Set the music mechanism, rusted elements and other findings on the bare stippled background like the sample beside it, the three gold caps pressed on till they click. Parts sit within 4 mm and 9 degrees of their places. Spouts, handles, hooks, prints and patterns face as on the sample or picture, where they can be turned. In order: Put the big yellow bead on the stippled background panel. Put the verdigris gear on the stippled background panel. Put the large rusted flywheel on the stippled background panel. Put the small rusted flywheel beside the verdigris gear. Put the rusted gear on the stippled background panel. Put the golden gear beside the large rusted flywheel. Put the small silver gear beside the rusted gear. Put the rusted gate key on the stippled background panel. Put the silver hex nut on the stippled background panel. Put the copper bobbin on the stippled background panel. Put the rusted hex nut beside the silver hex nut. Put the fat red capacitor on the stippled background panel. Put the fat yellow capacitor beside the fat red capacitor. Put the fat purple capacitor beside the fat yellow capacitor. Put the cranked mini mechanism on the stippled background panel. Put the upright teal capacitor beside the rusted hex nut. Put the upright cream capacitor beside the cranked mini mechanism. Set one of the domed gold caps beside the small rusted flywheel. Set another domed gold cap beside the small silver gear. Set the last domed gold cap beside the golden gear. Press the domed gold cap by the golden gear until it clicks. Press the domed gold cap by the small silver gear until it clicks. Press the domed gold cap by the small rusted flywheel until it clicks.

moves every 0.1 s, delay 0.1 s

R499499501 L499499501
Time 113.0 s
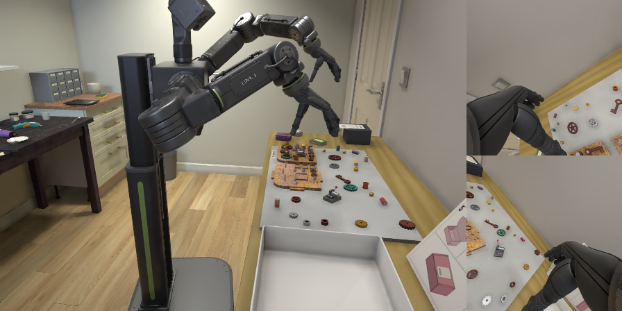C520 R550557444500600500600500503081t513490603i518589604m503590605r489590602l476588586e466543410 L585538554500600500400500497081t513510603i518411604m503410605r489410602l476412586e515492614

B503499494
B510497479
B520494461
B527492448
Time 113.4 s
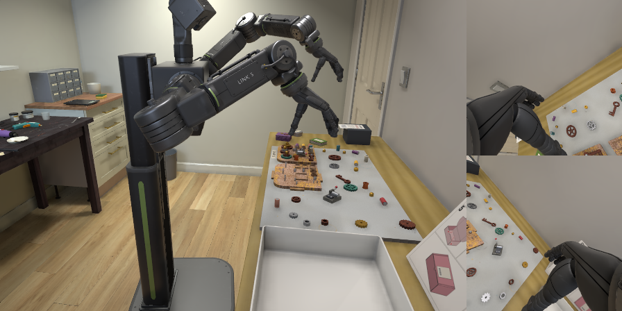C520 R548556438500600500600500498081t513490603i518589604m503590605r489590602l476588586e463542408 L589538546500600500400500502081t513510603i518411604m503410605r489410602l476412586e523492609

B528491444
B524492451
B517495466
hold
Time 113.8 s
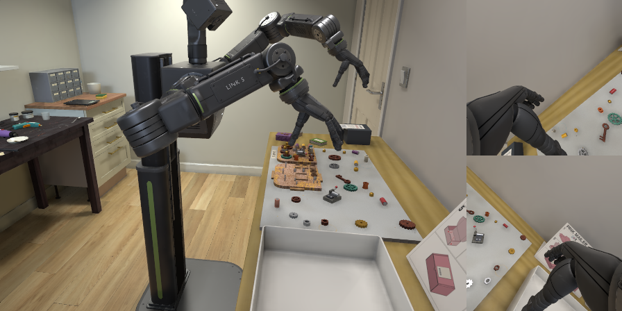C520 R545558420499600501599501484081t513490603i518589604m503590605r489590602l476588586e455543403 L600539522499600501401499516081t513510603i518411604m503410605r489410602l476412586e542492595

hold
hold
L499500502
hold
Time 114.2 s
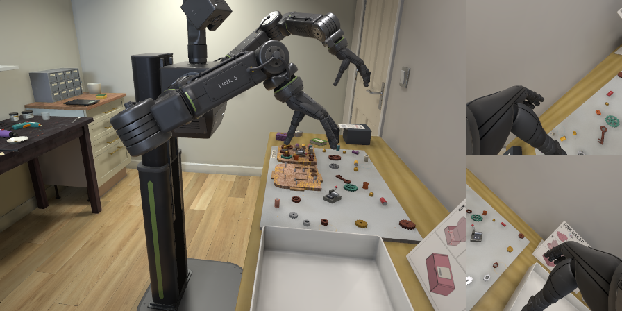C520 R543556421500600500599500484081t513490603i518589604m503590605r489590602l476588586e455543403 L599538523500600500401500516081t513510603i518411604m503410605r489410602l476412586e542492595

hold
hold
hold
hold
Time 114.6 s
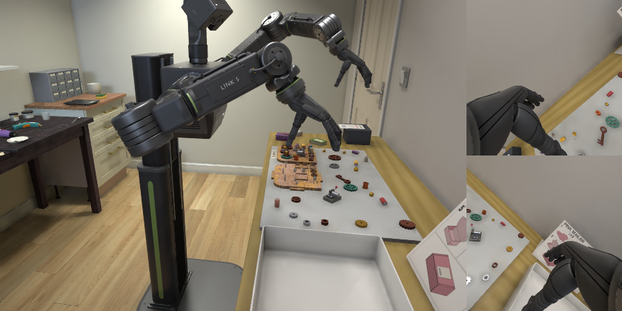C520 R544557420500600500599500484081t513490603i518589604m503590605r489590602l476588586e455543403 L600538522500600500401500516081t513510603i518411604m503410605r489410602l476412586e542492595

hold
R500500501
R500501501501501500500
R500502502
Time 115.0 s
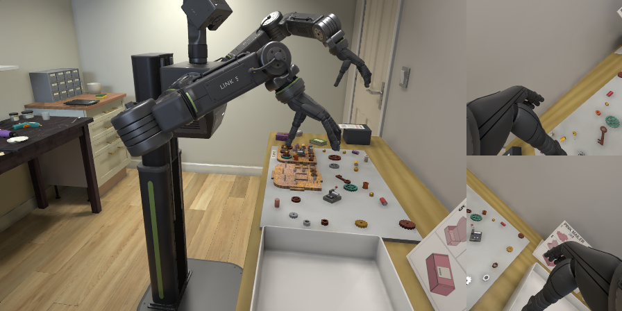C520 R544557421500600500599500484081t513490603i518589604m503590605r489590602l476588586e455543403 L600538522500600500401500516081t513510603i518411604m503410605r489410602l476412586e542492594

R500503503502502500500
R500505503502502500500e502505500 Le501501499
R501506504503502500500e504507501
R502507504503502500500e503508500
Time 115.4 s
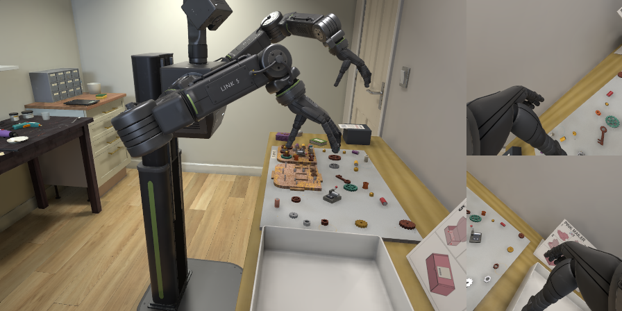C520 R544559421500600503598501482081t513490603i518589604m503590605r489590602l476588586e455544403 L599538522500600500401500516081t513510603i518411604m503410605r489410602l476412586e542492595

R503508506504502500500e503506500
R504509507504503499500e503507500
R504510509505503499500e506508501
R505510511505503499500e506510500
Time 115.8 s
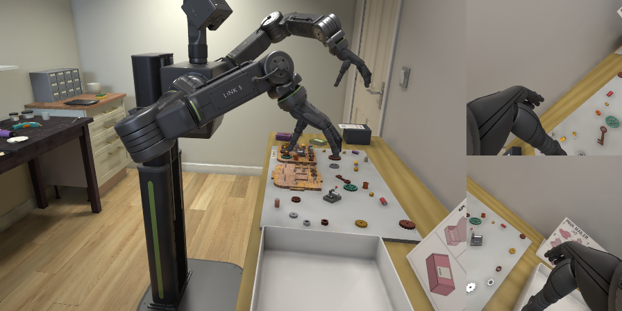C520 R546562423500600508598501479081t513490603i518589604m503590605r489590602l476588586e456547403 L600538522500600500401500516081t513510603i518411604m503410605r489410602l476412586e542492595

R507511513505502500500e510507500
R508512515505502500500e511508500
R509511517505501500500e513507500
R510511520506501500500e514508500
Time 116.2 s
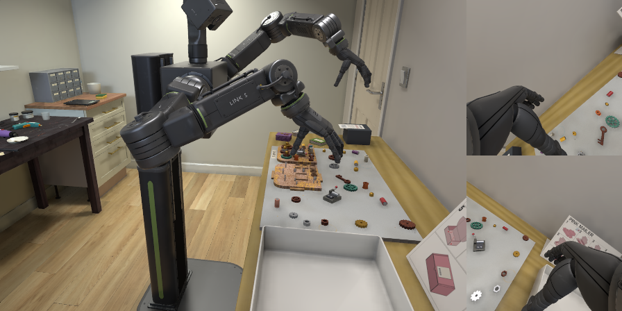C520 R549566428501599514597503476081t513490603i518589604m503590605r489590602l476588586e460550403 L600538522500600500401500516081t513510603i518411604m503410605r489410602l476412586e542492595

R511510522505500500500e514507499
R511510523505500500500e517505500
R511509525504500500500e518504500
R511508526503499500500e519502500
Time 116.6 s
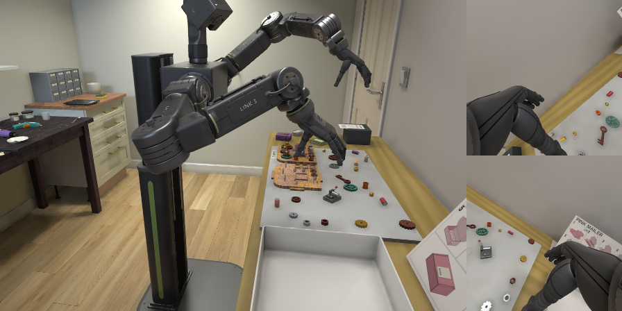C520 R553570435500598520597504476081t513490603i518589604m503590605r489590602l476588586e465551403 L600538522500600500401500516081t513510603i518411604m503410605r489410602l476412586e542492595

R512507527502499500500e520500500
R511506527e520497500
R510505527501499500500e521494501
R509505525500499500500e520491501
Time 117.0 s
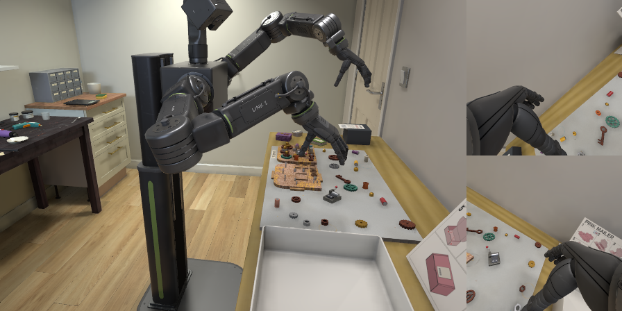C520 R557572444500598521597505477081t513490603i518589604m503590605r489590602l476588586e472551403 L600538522500600500401500516081t513510603i518411604m503410605r489410602l476412586e542492595

R508504522498499500500e520489501
R507503519497499500500e517486500
R505503517496500501500e518483501
R504502513496500501500e515482501
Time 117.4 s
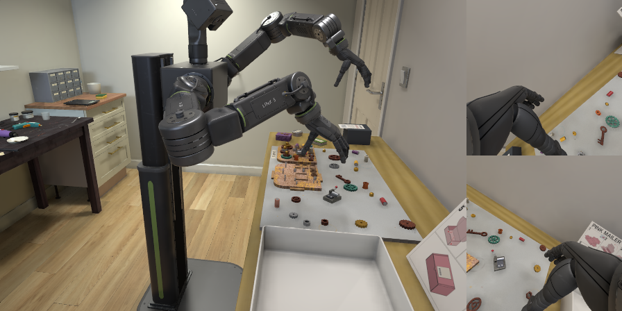C520 R560574450499598519598505478081t513490603i518589604m503590605r489590602l476588586e477548403 L600538522500600500401500516081t513510603i518411604m503410605r489410602l476412586e542492595

R503502509495501501500e512481502 Le501500499
R502502505495502500500e509480501 Le501501499
R500501502494503500500e507480502
R500501500494503500500e505479502
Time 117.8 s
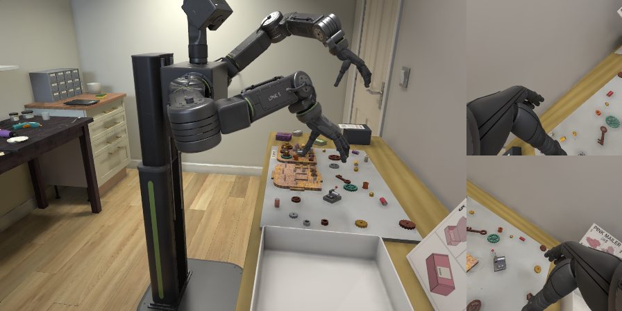C520 R561575453499599513597504476081t513490603i518589604m503590605r489590602l476588586e481539404 L600538522500600500401500516081t513510603i518411604m503410605r489410602l476412586e542492595

R499500497494504500500e504480502
R499500495495504500500e502482502
R498500492495504500500e500484502
R497500492495504500500e498484501
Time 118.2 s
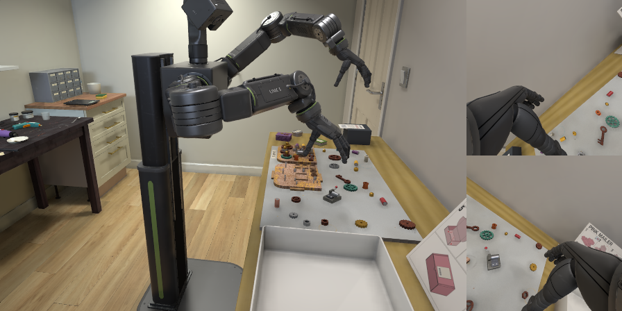C520 R561575451499600507596503471081t513490603i518589604m503590605r489590602l476588586e482533404 L600538522500600500401500516081t513510603i518411604m503410605r489410602l476412586e542492595

R497499491495504500500e498486501
R497498492496504500500e499486502
R497498492497504500500e497488501
R497499494498503499500e498490502
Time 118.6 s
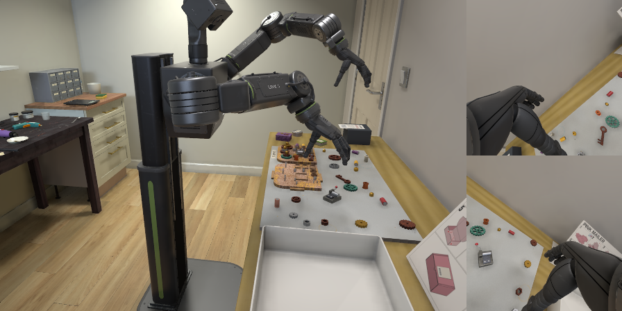C520 R561575447499600502594501467081t513490603i518589604m503590605r489590602l476588586e480529405 L600538522500600500401500516081t513510603i518411604m503410605r489410602l476412586e542492595

R498499495498503499500e497493500
R498499497e499494501
Re501497501
R499499500
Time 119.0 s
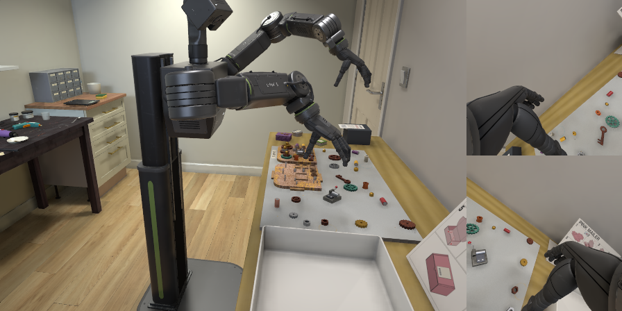C520 R560575445500600500593500465081t513490603i518589604m503590605r489590602l476588586e479527405 L600538522500600500401500516081t513510603i518411604m503410605r489410602l476412586e542492595

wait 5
R498498502
hold
hold
hold
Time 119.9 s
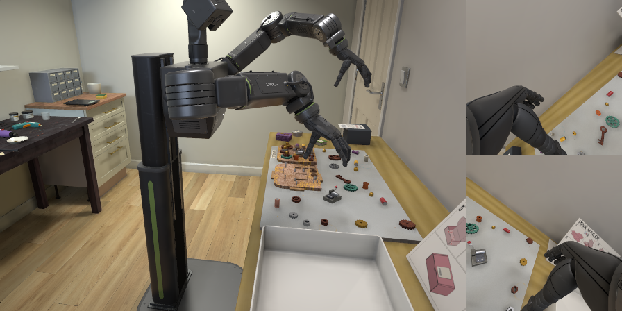C520 R560575445500600500593500464081t513490603i518589604m503590605r489590602l476588586e479527405 L600538522500600500401500516081t513510603i518411604m503410605r489410602l476412586e542492595

R499499502
hold
Li501500500r500513501l500504502
Li502500500m501500500r500537494l502524506
Lm502500500r502552471l505549493
Lr502540456l506549469
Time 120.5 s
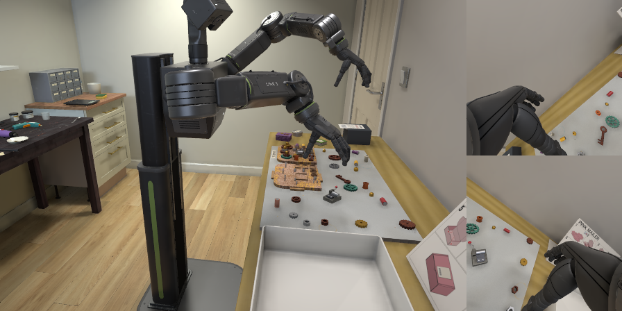C520 R560575446500600500593500465081t513490603i518589604m503590605r489590602l476588586e479527405 L600538522500600500401500516081t513510603i519411604m504410605r489437600l477428591e542492595

Ll504527462
Lr501503484l501506472
Ll500500491
L499500501t500499500i500504501m500502500r500500496l500500496
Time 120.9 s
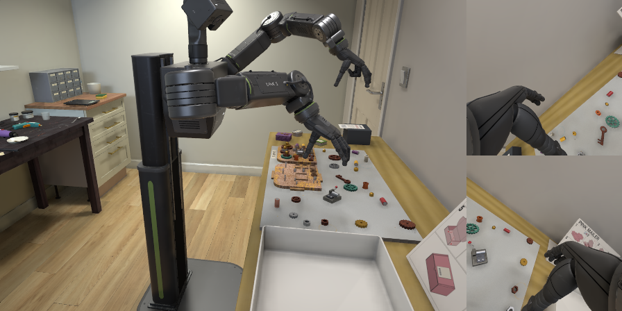C520 R560575446500600500593500465081t513490603i518589604m503590605r489590602l476588586e479527405 L600538522500600500401500516081t513511603i520411604m505410605r492467559l482467553e542492595

L496507502500502500500t500493501i500510501m500507500
L492516504500504500500t500488501i500514501m500512500
L486528507500508500500t500485501i500512500m500512500
L481539509500510500500t500487500i500511500m500512500
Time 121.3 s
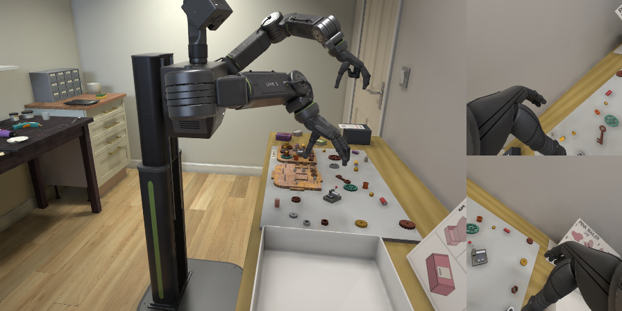C520 R560575445500600500593500465081t513490603i518589604m503590605r489590602l476588586e479527405 L599540522500600500402500518072t513504604i520421606m505417605r492467556l482467551e542493596

L477549511500513500500t500488500i500511500m500512500e504514523
L474555512499514500500t500493500i500504500m500511500e504516523
L472559512499516500500t500494500i500505500m500505500
L471560512500516500500t500498500i500502500m500501500
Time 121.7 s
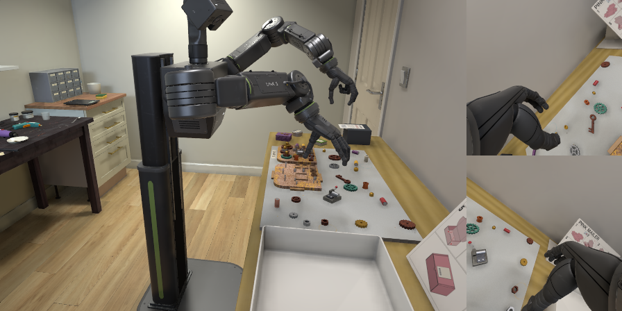C520 R560575446500600500594500465081t513490603i518589604m503590605r489590602l476588586e479527405 L591558526501600500406500533042t513488605i520434606m505434605r492467556l482467550e544498605

L471560512500516501500t501486498i500508499m500505499r500499498l501500498
L472560512500516501500t500498500i500501500m500502500r500499500l501500500e509526517
L473557512500515501500
L475553511500514500500r500500501
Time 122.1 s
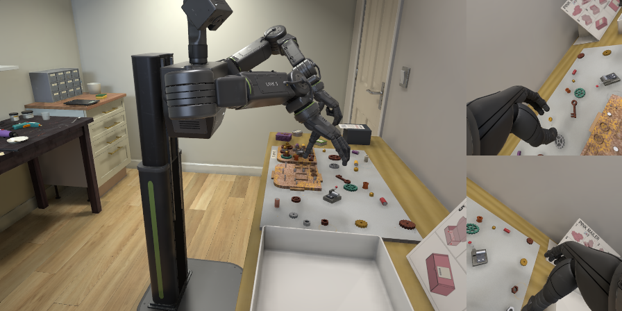C520 R560575446500600500593500465081t513490603i518589604m503590605r489590602l476588586e479527405 L582579530500600500414500550031t513481604i520438605m505437605r492466555l482467550e547507611

L478544509500512500500
L483535507499509500500e507533513
L489522505499506500500e505527510
hold
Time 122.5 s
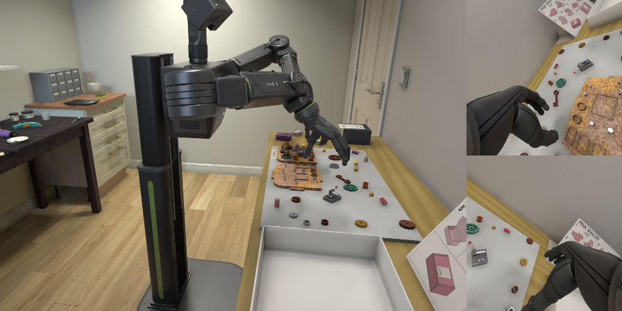C520 R560575446500600500593500465081t513490603i518589604m503590605r489590602l476588586e479527405 L575594532500600500421500562036t513485605i520437606m505436605r492466556l483467550e549518616

hold
hold
hold
hold
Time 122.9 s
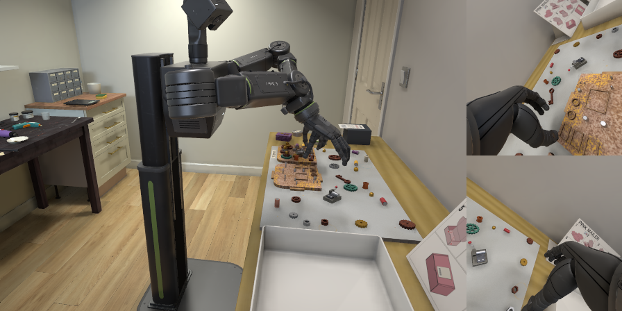C520 R560575446500600500593500465081t513490603i518589604m503590605r489590602l476588586e479527405 L574596533500600500422501563036t513485605i520437606m505436605r492466556l483467550e550519616

hold
L499499501
hold
L498499501
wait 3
L507500502t500499500i500501500m500501500
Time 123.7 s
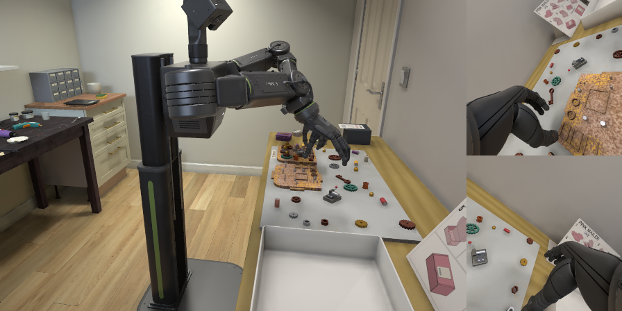C520 R560575446500600500593500465081t513490603i518589604m503590605r489590602l476588586e479527405 L574595533500600500422501563036t513485605i520437606m505436605r492466556l483467550e550519616

L515501502t500490498i500505499m500504499r500500499l500500499
L528504503t500497500i500503500m500502500
L538506504t500492499i500504499m500504499e505509494
L548508505t501484496i499509498m500509498r500500498l500500498e507514494
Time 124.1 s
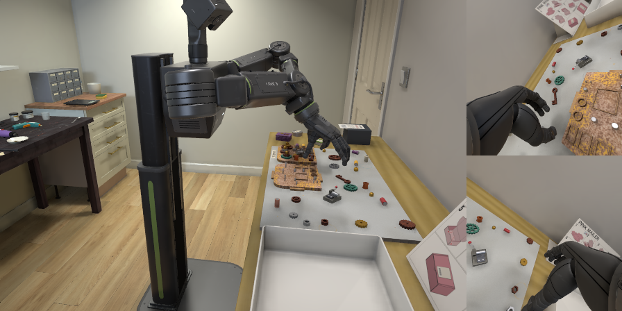C520 R560575446500600500593500465081t513490603i518589604m503590605r489590602l476588586e479527405 L582597533500600500422500563026t513479604i520440605m505439605r492466555l482467550e550520616

L554510505t500502500i500499500m500501500r500500501l500500501
L558513505i501497501r500500501l500500501
L558516505i501495501e512523484
L555519505t500505501m500498501e512526483
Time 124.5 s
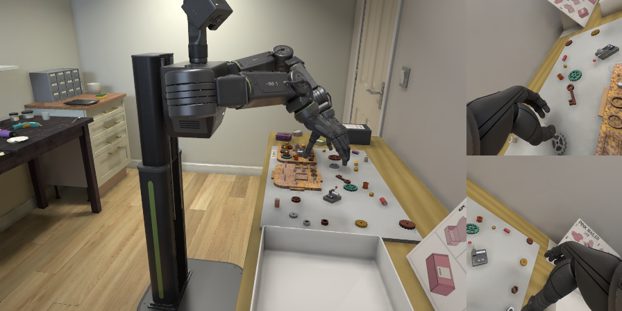C520 R560575446500600500593500465081t513490603i518589604m503590605r489590602l476588586e479527405 L599600535499600500422500563025t513478604i520441605m505441605r492466555l482467550e553524613

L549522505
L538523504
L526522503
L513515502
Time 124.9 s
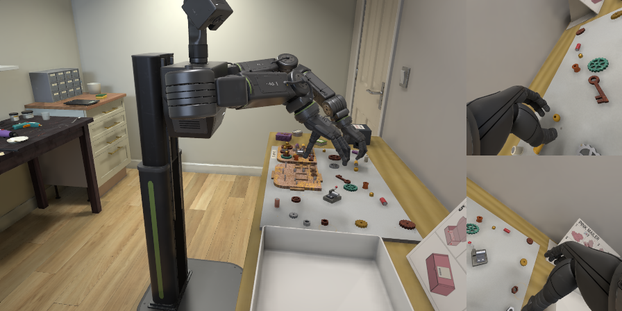C520 R560575446500600500593500464081t513490603i518589604m503590605r489590602l476588586e479527405 L616609536500600500422500563029t513481604i520440605m505440605r492466556l482467550e557534606

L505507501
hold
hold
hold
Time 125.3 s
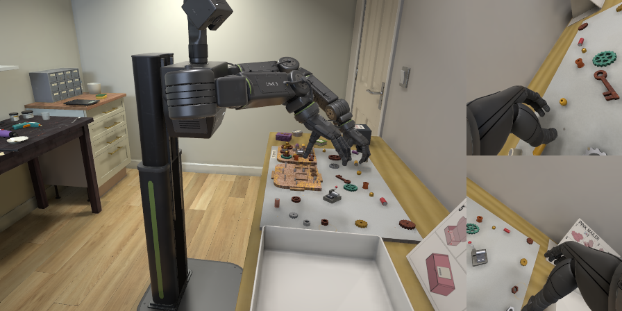C520 R560575446500600500593500465081t513490603i518589604m503590605r489590602l476588586e479527405 L617611536500600500422500563029t513482604i520440605m505440605r492466556l482467550e557535605

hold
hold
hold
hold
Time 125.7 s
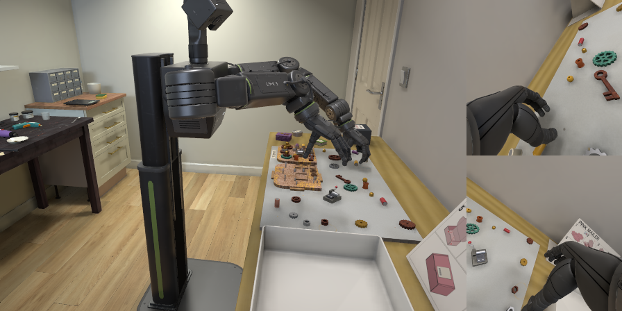C520 R560575446500600500593500465081t513490603i518589604m503590605r489590602l476588586e479527405 L617611536500600500422500563029t513482604i520440605m505440605r492466556l482467550e557535605

L499499496
L499499490
L498499481
L498499475
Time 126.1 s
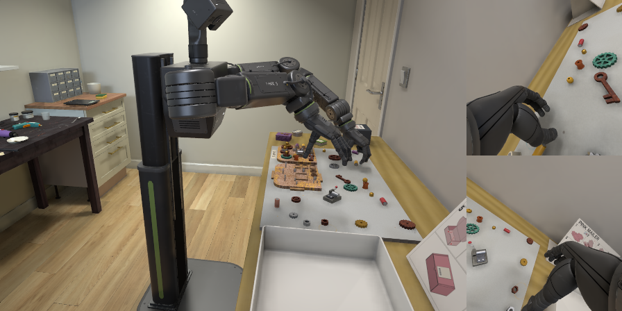C520 R560575446500600500593500465081t513490603i518589604m503590605r489590602l476588586e479527405 L617611533500600499422500563029t513482604i520440605m505440605r492466556l482467550e558535603

L498499474
L499500478
L499500486
L499500493500500500500
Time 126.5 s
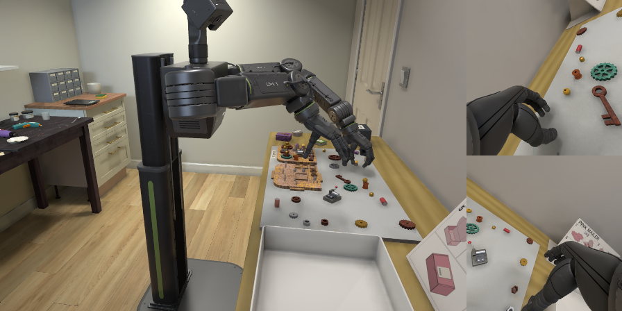C520 R560575446500600500593500465081t513490603i518589604m503590605r489590602l476588586e479527405 L617611525500600500422500563029t513482604i520440605m505440605r492466556l482467550e559537597

L499499499
hold
hold
L499499495
L498499488e502499487
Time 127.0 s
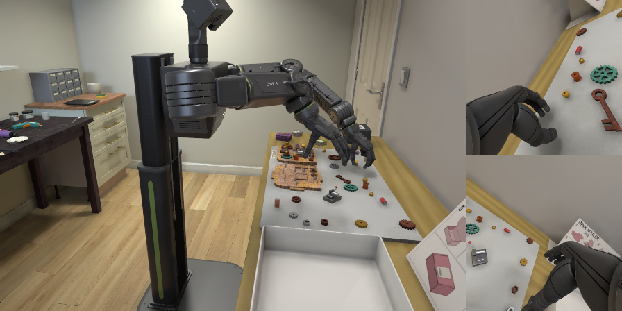C520 R560575446500600500593500465081t513490603i518589604m503590605r489590602l476588586e479527405 L617611524500600500422500563029t513482604i520440605m505440605r492466556l482467550e560537596

L498498478e503500479
L498498472e503501474
L498499471
L498500474
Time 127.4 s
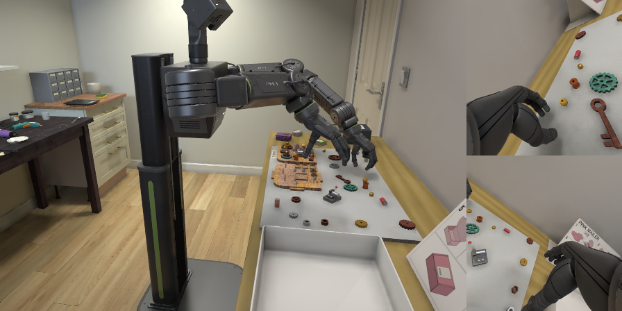C520 R560575446500600500593500464081t513490603i518589604m503590605r489590602l476588586e479527405 L617610517500600500422500563029t513482604i520440605m505440605r492466556l482467550e560537588

L498500484
L499500492
hold
hold
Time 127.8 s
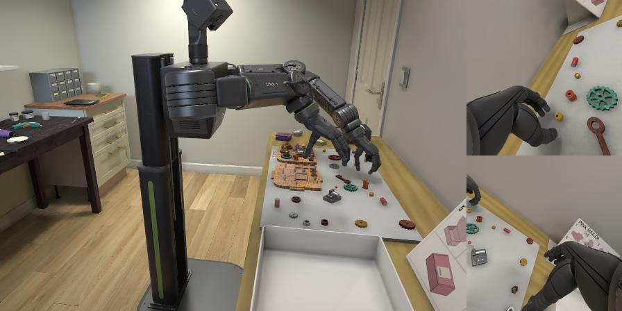C520 R560575446500600500593500464081t513490603i518589604m503590605r489590602l476588586e479527405 L616611511500600500422500563029t513482604i520440605m505440605r492466556l482467550e561538584

hold
L498501498
L498503495
L497506493
L498509493
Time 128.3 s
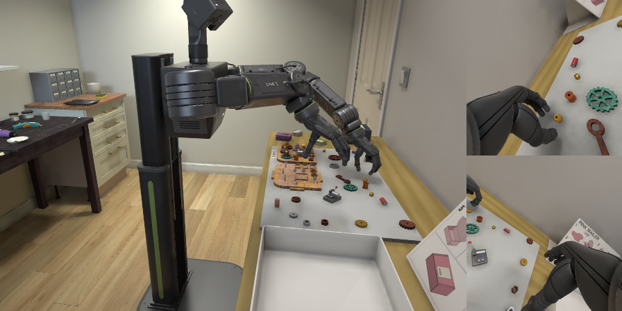C520 R560575446500600500593500465081t513490603i518589604m503590605r489590602l476588586e479527405 L616611510500600500422500563029t513482604i520440605m505440605r492466556l482467550e561539583

L498512496
L498514499
L498512500e500515498
L499509501e500513499
